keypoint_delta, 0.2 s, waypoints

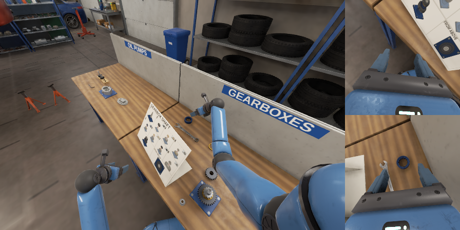R 175 641 660, -35 78 52, 84 1 55, 80. L -280 671 278, 10 82 57, 98 0 -18, 68. Base. Camera 799, 0 71 70, 100 0 0

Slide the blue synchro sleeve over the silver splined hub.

R475523530501500505502498503 B500500500
